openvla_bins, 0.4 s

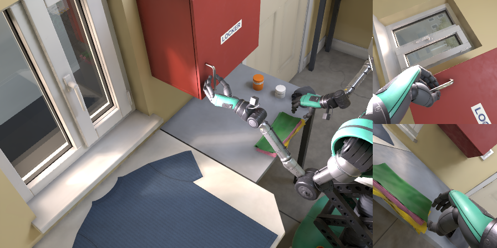R 524 -49 1813, -14 50 85, -84 -52 17, 38, tips 15 20 124, 21 74 125, 4 73 125, -12 74 121, -27 76 109. L 105 -174 1489, -28 -88 38, 96 -25 12, 9, tips 15 -37 123, 21 -60 124, 4 -62 125, -12 -63 121, -28 -65 110. Base. Camera 2169, -9 -67 -73

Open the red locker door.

128 128 128 128 128 128 101 128 128 128 128 128 128 128 128 128 128 128 128 128 128 128 128 128 128 128 128 128 0 130 112 119 127 139 124 128 134 126 128 130 128 128 131 128 128 128 128
